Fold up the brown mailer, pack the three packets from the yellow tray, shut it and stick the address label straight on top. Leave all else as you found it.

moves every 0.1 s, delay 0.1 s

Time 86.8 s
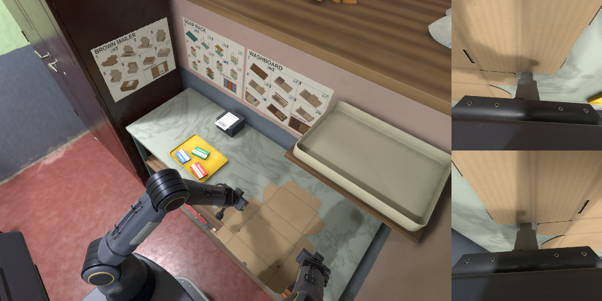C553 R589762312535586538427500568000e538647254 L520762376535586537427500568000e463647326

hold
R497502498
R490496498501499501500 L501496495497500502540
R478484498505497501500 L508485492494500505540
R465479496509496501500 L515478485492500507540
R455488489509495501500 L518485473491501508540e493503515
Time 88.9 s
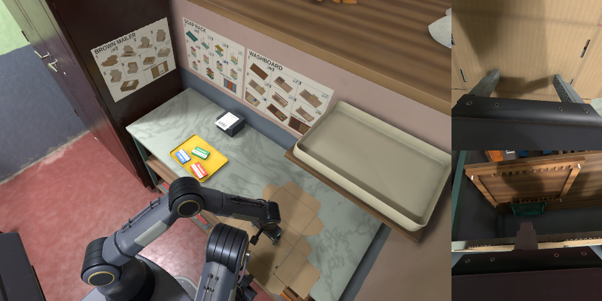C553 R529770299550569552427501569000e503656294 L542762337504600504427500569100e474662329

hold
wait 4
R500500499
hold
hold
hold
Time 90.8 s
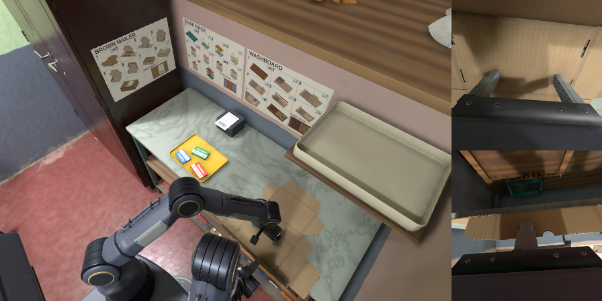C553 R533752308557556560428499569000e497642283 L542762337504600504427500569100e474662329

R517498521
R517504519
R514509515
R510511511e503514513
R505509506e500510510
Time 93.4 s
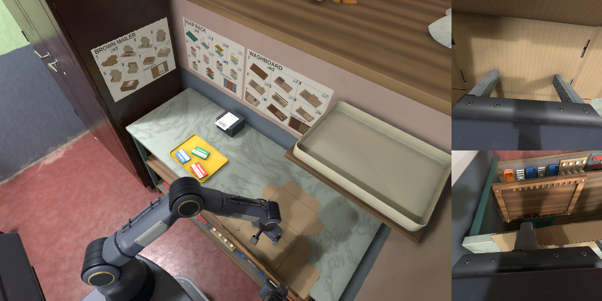C553 R549757284525590537426493567000e522631241 L542762337503600504427500569100e474662330

R518496517
R516496519499500501500
R512496521499500503500
R508497524499499505500
R502497526498499506500
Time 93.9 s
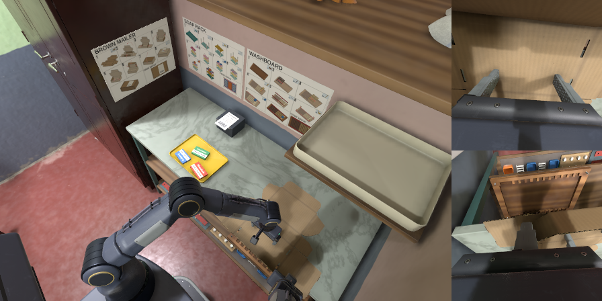C553 R557755293523591535426493567000e524632243 L542762337504600504427500569100e474662330

R497498526498499506500
R491500525498498507500
R486502522498498508500
R481503518499498508500
R477504514499499508500
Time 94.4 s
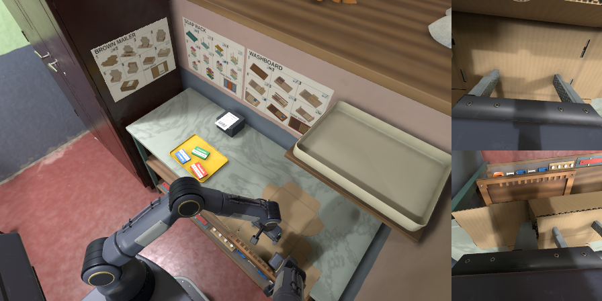C553 R554755307509594532426485565000e528636249 L542762337503600504427500569100e474662330

R478505507499499506500
R480505503499499504500
R481505499499500503500
R484505497498500503500
R491503497
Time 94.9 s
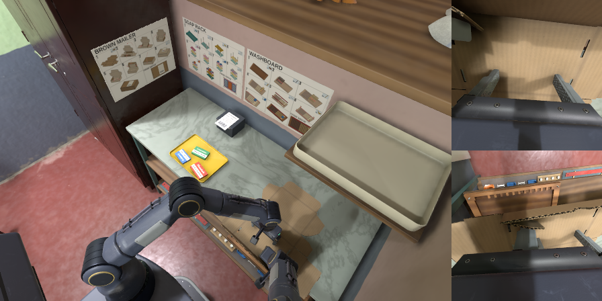C553 R544758310500596530427480565000e528637252 L542762337503600504427500569100e474662330

hold
hold
hold
R509496502502500498500
R519492503503500497500
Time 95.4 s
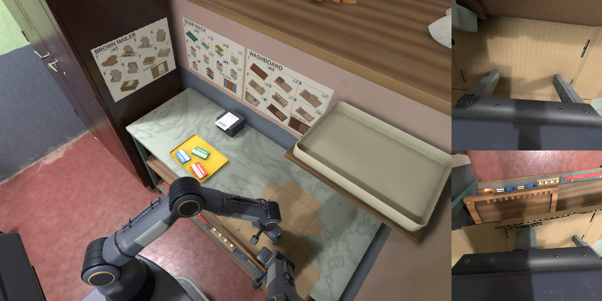C553 R543759309499596529427480565000e528637251 L542762337503600504427500569100e474662330

R523490500502501495500
R520490496500501494500
R509486494498502494500
R499482494495502494500 L498509500
R492480494493502495500 L498503500
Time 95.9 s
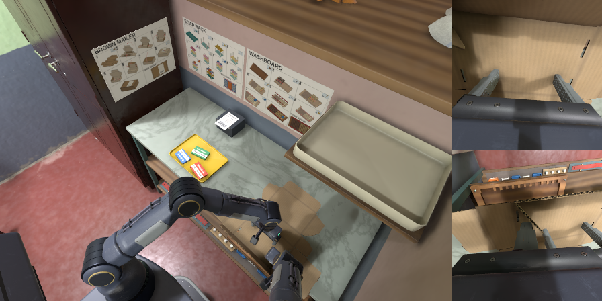C553 R551752308509595529427486566000e522633250 L542762337503600504427500569100e474662330

R490481495493502495540 L498493501500500499470
R489482497494502495540 L495478505497499493500
R486483499494502496540 L492465511494498487500
R485489502496501498540 L490468519492498484500
R485494505498500500540 L490476526491498483500
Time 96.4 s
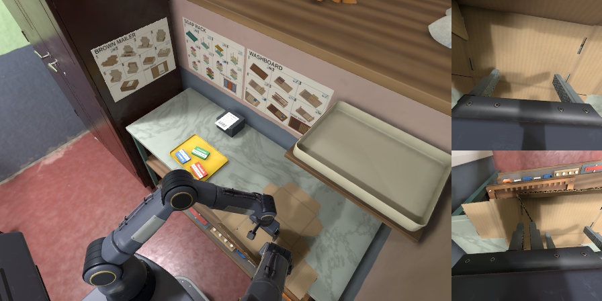C553 R547744307516597519428499569018e511628251 L541754339512599499427510567092e466655333

R486498506499500501540 L490483531491498483500
R486498508500500500540 L490484532491498483500
R486499509500500500539 L490484533491498484500
R485500510 L490484533491498484500
R485503514 L491485532491498483500
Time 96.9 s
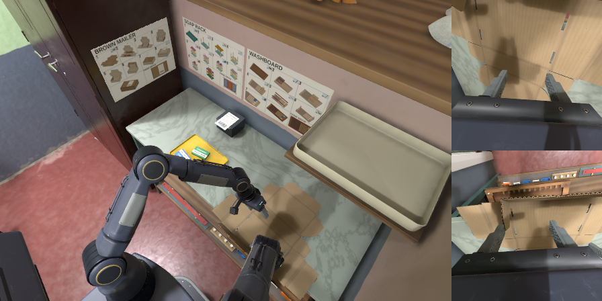C553 R539742311516597517428500570097e506627254 L535743357544588483433545560070e441653355

R485505517 L493487533491498483500
R487508517 L497492531492498483500
R490512515 L503497528492498483500
R494518510 L508502526491498483500
R498521506 L511505524491498483500
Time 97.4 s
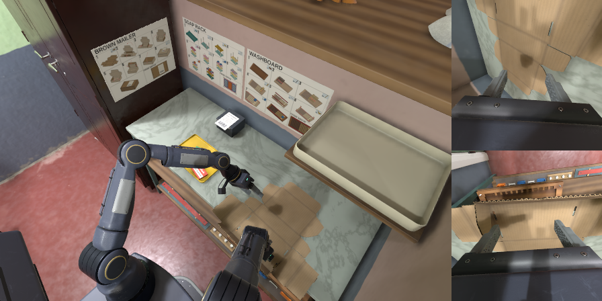C553 R533746319516597516428500570100e503630261 L534739372567569474448569550070e426664369

R500523503501500499500 L514507523491498483500
R500522502 L515509524491498483500
R500514500 L515510524492498483500
L514509522492497484500
L509505513495498490500
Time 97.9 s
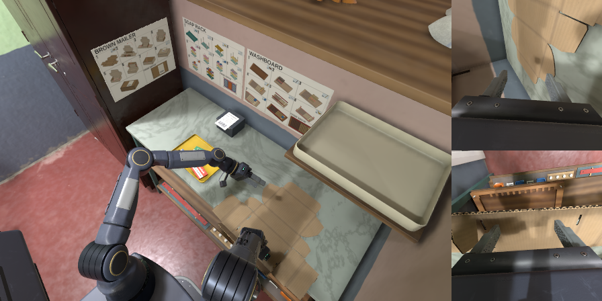C553 R532757321517597517428501570100e504635271 L541743386585541467471589535070e422693379

L503501504
hold
hold
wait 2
L500499498
L500499497
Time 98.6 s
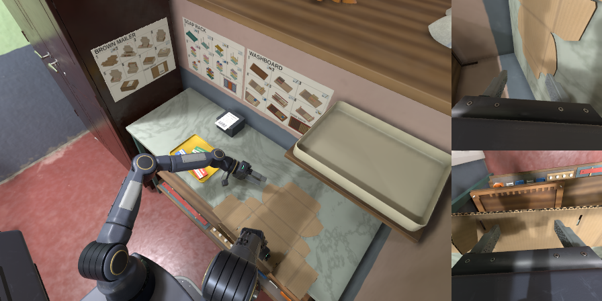C553 R532757321517597517428500570100e504635271 L544744389589532467478593530070e422701380

hold
L500499499
hold
hold
R497504499501501500500
R495509499501502500500
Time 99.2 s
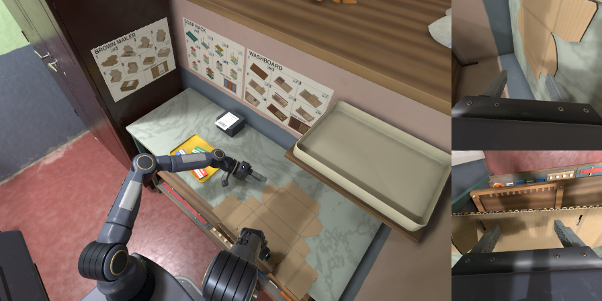C553 R532757321517597517428500570100e504635271 L544744389589532467478593530070e422701380

R494510498500502500500
R494510498500502500500
R496507499501501499500
R498504499502500498500
R499503498504500496500
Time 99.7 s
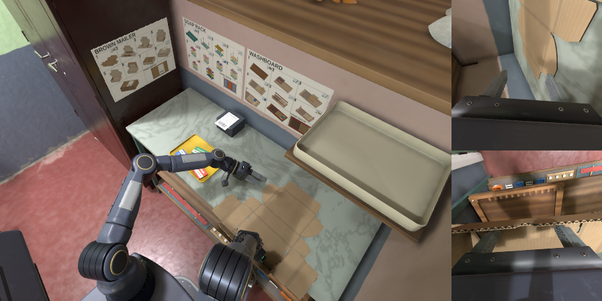C553 R530762321518597518431500572100e501637275 L544744389589532467478593530070e422701380

R499503498506500494500
R499503499506500493500
R500503499507500493500
R500503499506500493500
R500502499506500493500
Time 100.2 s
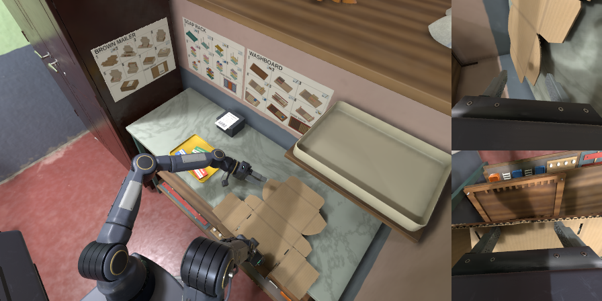C553 R530763321529591529431499572100e488639281 L544744389589532467478593530070e422701380

hold
hold
hold
L509496494502503497500
L519494489504505495500
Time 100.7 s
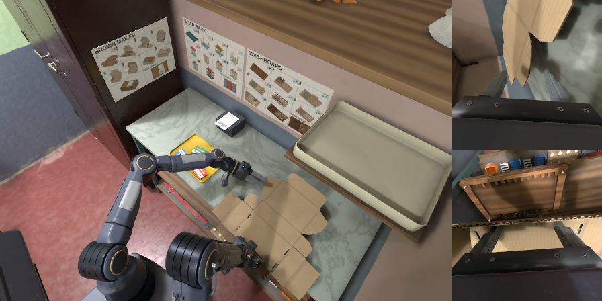C553 R529763321533589532431500572100e484640282 L544744389589531467479593531070e424702379

L524498487503504496500
L524504488
L523506489
L522506490
L514504493
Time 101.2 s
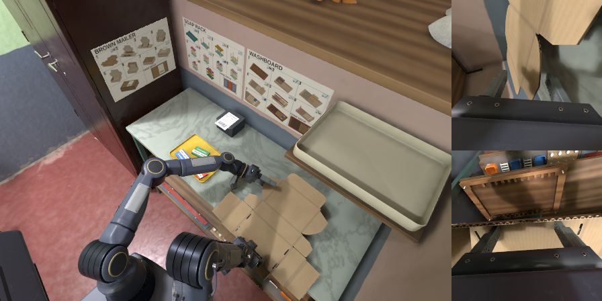C553 R529763321533589532431500572100e484640282 L556745383589528464485593534070e435707376

hold
hold
L499499499501500500460
L500499499501500500460
L500499499500500500460
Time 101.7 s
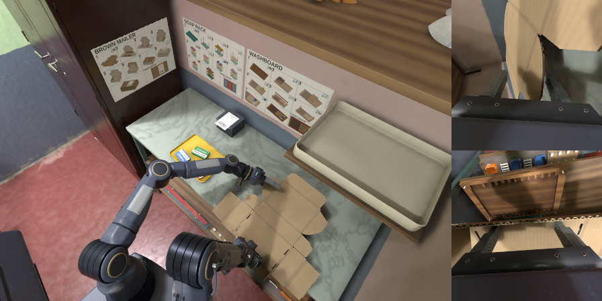C553 R529763321533589532431500572100e484640282 L559746382589528464485592535070e436707376

hold
L500499499500500500460
L500499499500500500467
hold
hold
